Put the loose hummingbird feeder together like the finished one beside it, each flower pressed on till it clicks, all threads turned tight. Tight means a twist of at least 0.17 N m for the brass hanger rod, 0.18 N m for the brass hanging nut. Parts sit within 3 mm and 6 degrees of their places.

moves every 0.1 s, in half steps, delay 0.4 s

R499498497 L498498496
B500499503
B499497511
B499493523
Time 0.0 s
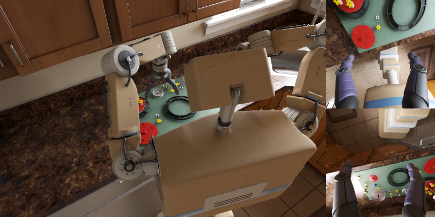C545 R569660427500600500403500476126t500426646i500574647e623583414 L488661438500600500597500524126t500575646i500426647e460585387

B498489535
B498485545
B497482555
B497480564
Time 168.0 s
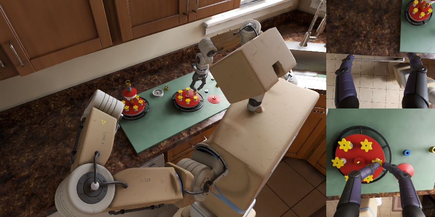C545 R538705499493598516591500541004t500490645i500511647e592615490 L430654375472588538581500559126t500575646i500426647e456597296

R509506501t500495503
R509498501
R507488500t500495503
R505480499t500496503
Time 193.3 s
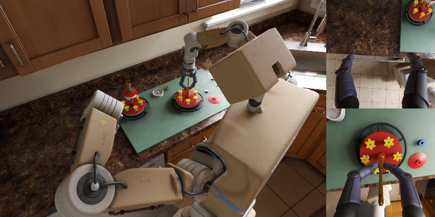C545 R523696493500600500600500510008t500488646i500512646e575613482 L430654375472588538581500559126t500575646i500426647e456597296

R504502500500614500500
R505502499500616500500
R505500499500616500500
R505500499500618500500
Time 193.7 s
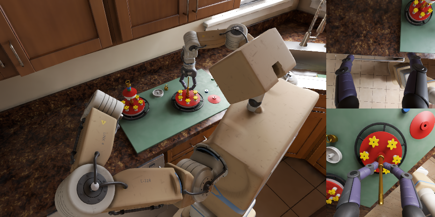C545 R523696493500600500576500435008t500488646i500512646e575616483 L430654376472588538581500559126t500575646i500426647e456597296

R505500499500618500500
R505500499500616500500
R505500499500616500500
R505500499500618500500
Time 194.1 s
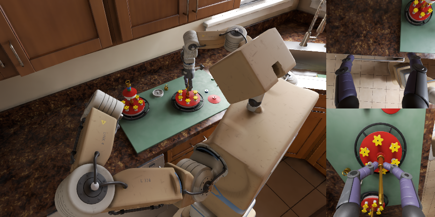C545 R523696493500600500505500400008t500488646i500512646e575618484 L430654376472588538581500559126t500575646i500426647e456597296

R505500499500614500500
R504500498500614500500
R504500498500614500500
R504500498500616500500
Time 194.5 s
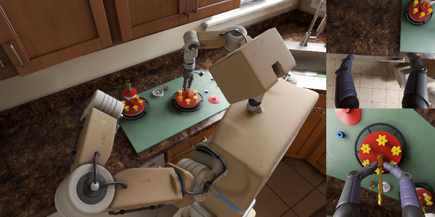C545 R524696493500600500430500429008t500488646i500512646e575618484 L430654376472588538581500559126t500575646i500426647e456597296

R504500498500614500500
R504500498500616500500
R503500499499616502500
R503500499501616503500
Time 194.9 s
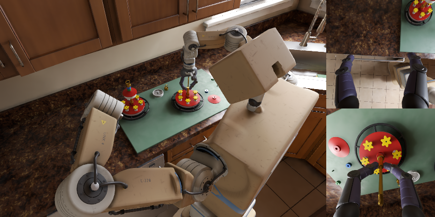C545 R524696493500600500400500491008t500488646i500512646e575618484 L430654376472588538581500559126t500575646i500426647e456597296

R503500499502590501500
R503500499500548500500
R503500499500514500500
hold
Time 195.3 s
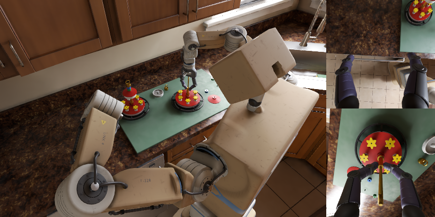C545 R524696493500600500432500573008t500488646i500512646e575619484 L430654376472588538581500559126t500575646i500426647e456597296

hold
hold
R503498499t500504498i500494498
R503498499500496500500t500501500i500499500
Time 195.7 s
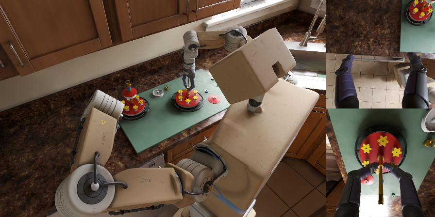C545 R524697493500600500450500587008t500488646i500512646e575619484 L430654376472588538581500559126t500575646i500426647e456597296

R503498499500488500500t500498500i500502500e496492495
R503496499500476500500t500497500i500503500e498480492
R503496499499440502500i500503500e497460485
R503496499499404502500e495456481
R505496499500382500500t500498500i500501500
R504496498500380500500
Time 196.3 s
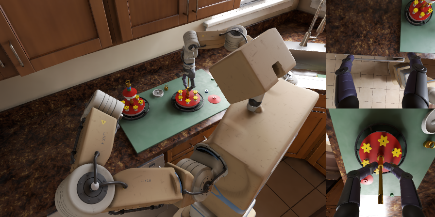C545 R524696493500600500446500584011t500486646i500514646e575618484 L430654376472588538581500559126t500575646i500426647e456597296

R503498499500378500500i500501500
R504498500500376500500t500499500
R504498500500380500500e495498497
R503496499500380500500
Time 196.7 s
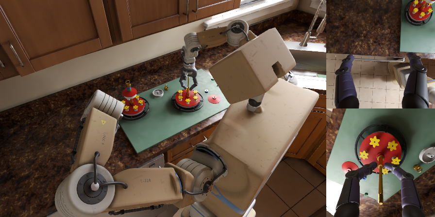C545 R524696493500600500403500523016t500483646i500516646e575609480 L430654375472588538581500559126t500575646i500426647e456597296

R503498499500380500500e494504499
R504498500500378500500e496506500
R503498499498378499500e495512501
R503498499500380500500
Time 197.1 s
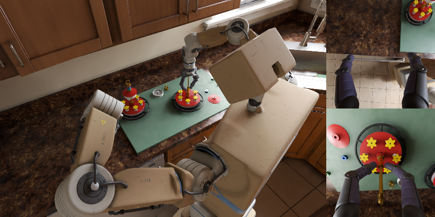C545 R524696493500600500419500441018t500482646i500517646e575607480 L430654376472588538581500559126t500575646i500426647e456597296

R504498498500378500500e495500497
R504498498500378500500e497502498
R503498499500378500500
R504498500500376500500e496504500
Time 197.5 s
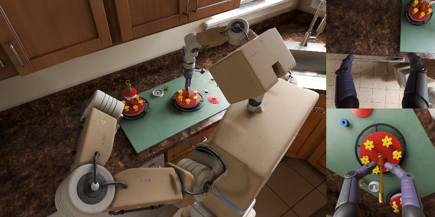C545 R524696493500600500481500402018t500482646i500517646e575608480 L430654376472588538581500559126t500575646i500426647e456597296

R504496500500376500500e496508502
R503498499500380500500
R503498499500378500500e495500497
R504498498500378500500e494504499
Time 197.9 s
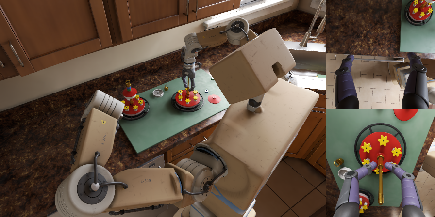C545 R524696493500600500570500429018t500482646i500517646e575608479 L430654376472588538581500559126t500575646i500426647e456597296

R504498498499380502500
R503498499499376502500e497500498
R504496500500380500500e496506500
R504498500500378500500
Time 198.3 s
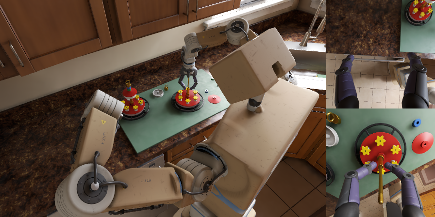C545 R524696493500600500600500494018t500482646i500517646e575608479 L430654376472588538581500559126t500575646i500426647e456597296

R504498500500378500500
R503498499500386500500
R504498498500424500500
hold
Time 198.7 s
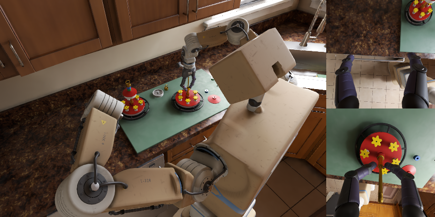C545 R524696493500600500569500572018t500482646i500517646e575608480 L430654376472588538581500559126t500575646i500426647e456597296

R503498499
hold
Rt500505500i500496500
R503498499
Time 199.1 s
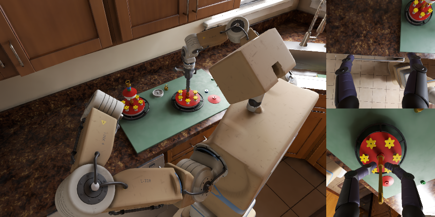C545 R524696493500600500511500599018t500482646i500517646e575605478 L430654375472588538581500559126t500575646i500426647e456597296

R503498499500504500500t500505500
R503498499500508500500t500501500i500496500
R503498499500510500500t500499500i500496501
R504500500500516500500t500502499i500498499
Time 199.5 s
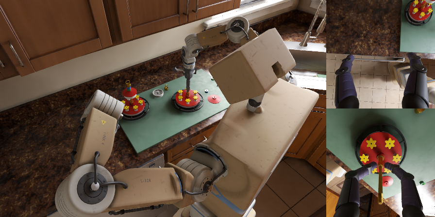C545 R524696493500600500512500599015t500484646i500516646e574605478 L430654376472588538581500559126t500575646i500426647e456597296

R504500500500522500500t500506497i500494497
R503502499500538500500t500510497i500490495
R503500499500554500500t500510497i500489495
R503500499502580501500
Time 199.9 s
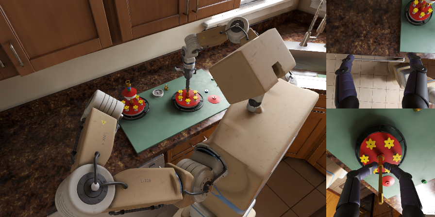C545 R523696493500600500519500598011t500485646i500513647e574605478 L430654376472588538581500559126t500575646i500426647e456597296

R504500500502602501500t500508497i500489495
R504500500500614500500
R504500500500614500500
R504500500500616500500
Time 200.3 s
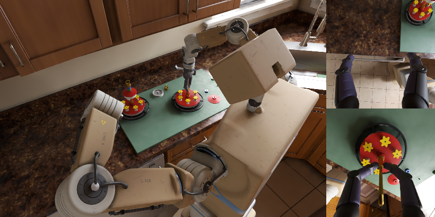C545 R523696493500600500546500589008t500488646i500512646e574607479 L430654375472588538581500559126t500575646i500426647e456597296

R504500500500618500500
R504500500500618500500
R504500500500616500500
R504500500500614500500
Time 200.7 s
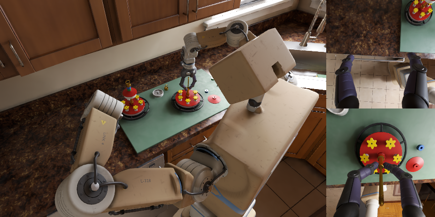C545 R523697493500600500598500521008t500488646i500512646e575612481 L430654376472588538581500559126t500575646i500426647e456597296

R504500500500616500500
R504500498500616500500
R504500498500616500500
R503500499500616500500
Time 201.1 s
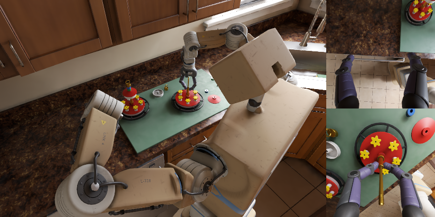C545 R523697493500600500582500443008t500488646i500513646e575616483 L430654376472588538581500559126t500575646i500426647e456597296

R503500499500616500500
R504500498500614500500
R503500499500616500500
R503500499500616500500
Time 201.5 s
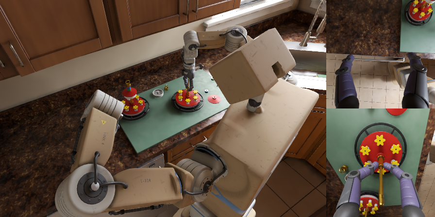C545 R524697493499600500514500401008t500488646i500513646e575619484 L430654376472588538581500559126t500575646i500426647e456597296

R503498499500618500500
R503500499500614500500
R503500499500614500500
R503498499500616500500
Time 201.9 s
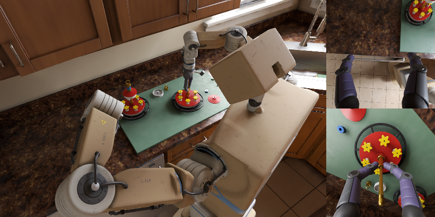C545 R524697493500600500438500421008t500488646i500513646e575619484 L430654376472588538581500559126t500575646i500426647e456597296

R503498499499614502500
R503500499501614503500
R503500499500614500500
R503500499500616500500
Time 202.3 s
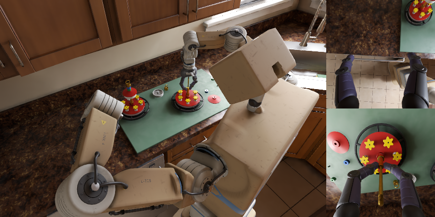C545 R524697493500600500402500481008t500488646i500513646e575619484 L430654376472588538581500559126t500575646i500426647e456597296

R502500501500610500500
R502502501500572500500
R503500499500530500500
Rt500508496i500490497
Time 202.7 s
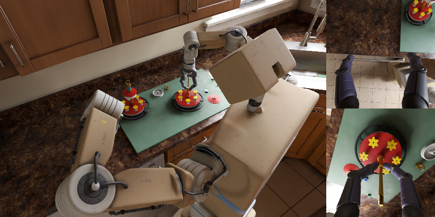C545 R524697493500600500424500565008t500488646i500513646e575619484 L430654376472588538581500559126t500575646i500426647e456597296

hold
R503498499500500500500t500506498i500492498
R503498499502498501500t500502500i500497499
R503500499502496501500t500499500i500501499
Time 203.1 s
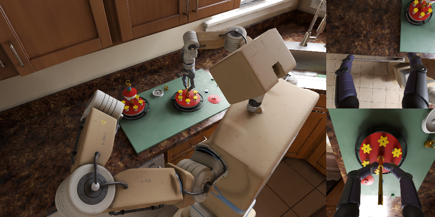C545 R524697493500600500449500586008t500488645i500512646e575619484 L430654376472588538581500559126t500575646i500426647e456597296

R504498500501490503500t500497500i500503500e501490498
R504498500500478500500
R503496499500444500500i500502500e496466486
R503496499500410500500i500500499e495458481
R505494499500392500500t500498500i500501500
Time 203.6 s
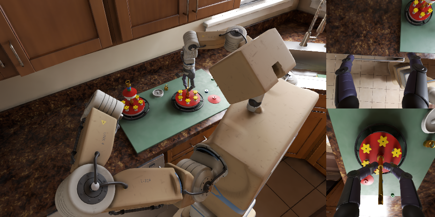C545 R523697493500600500448500586010t500487646i500513646e575619484 L430654376472588538581500559126t500575646i500426647e456597296

R505496499500388500500
R503498499500386500500
R502498501500384500500i500501501
R503498499500384500500i500501501
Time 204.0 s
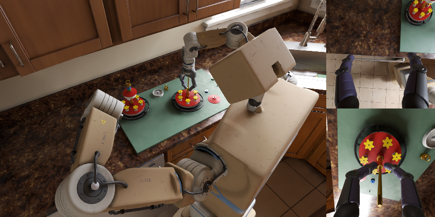C545 R523697493500600500421500561014t500484646i500515645e575612482 L430654376472588538581500559126t500575646i500426647e456597296

R504498498500386500500i500501501e495498497
R504498498500386500500e496504500
R503498499500386500500
R504498500500386500500e496506500
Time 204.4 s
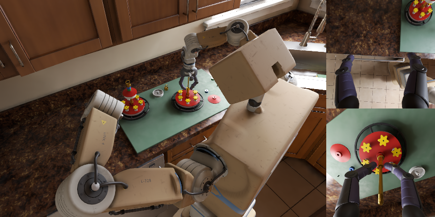C545 R523697493500600500401500486017t500482646i500516646e575609480 L430654376472588538581500559126t500575646i500426647e456598296

R503496499500386500500
R504498500500384500500e495506501
R504498500500386500500e496504500
R504500498500388500500
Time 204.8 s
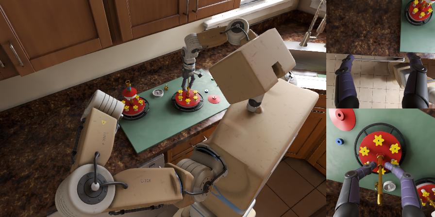C545 R523697493499600500449500414018t500482646i500517647e575608480 L430654376472588538581500559126t500575646i500426647e456598296

R503498499501386498500e495504497
R503496499502386501500
R503498499500386500500e497506501
R504498500500384500500
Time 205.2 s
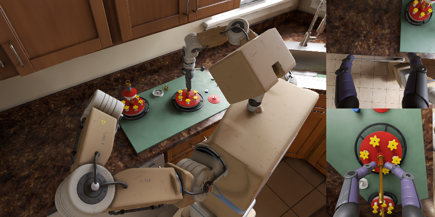C545 R524697493499600500526500404018t500482646i500517647e575608480 L430654376472588538581500559126t500575646i500426647e456598296

R503498499500392500500e494504499
R503498499500430500500
hold
hold
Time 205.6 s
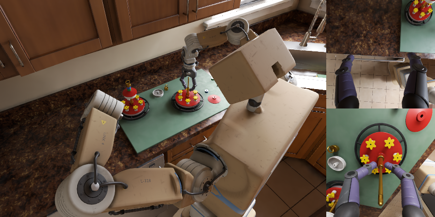C545 R523696493500600500588500452018t500482646i500517647e575608480 L430654376472588538581500559126t500575646i500426647e456598296

R504496498502500501500
hold
hold
hold
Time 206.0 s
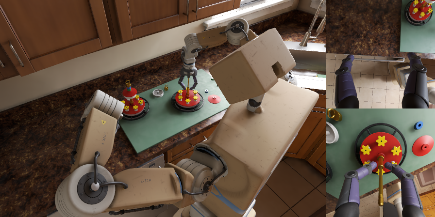C545 R523697493500600500600500491018t500482646i500517647e575608480 L430654376472588538581500559126t500575646i500426647e456597296

hold
Rt500505500i500495500
R503498499500502500500
R503498499500506500500t500505500i500495500
R503498499500508500500t500505500
R505498499500512500500t500502499i500495498
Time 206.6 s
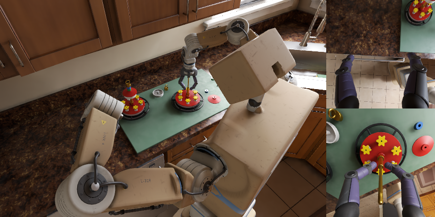C545 R523696493499600501600501491018t500482646i500517647e575608480 L430654376472588538581500559126t500575646i500426647e456597296

R505500499500518500500t500505497i500490495
R504500500500530500500t500508496i500485494
R503500499499546502500i500488495
R503500499499566502500
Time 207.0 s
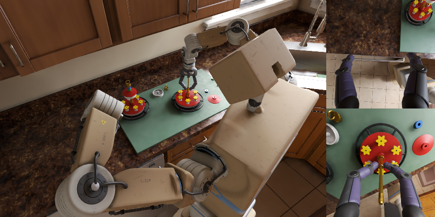C545 R523696493500600501599500488010t500487646i500514647e575608480 L430654376472588538581500559126t500575646i500426647e456597296

R503502499500586500500i500488495
R503502499500602500500
R503502499500606500500
R503502499500608500500
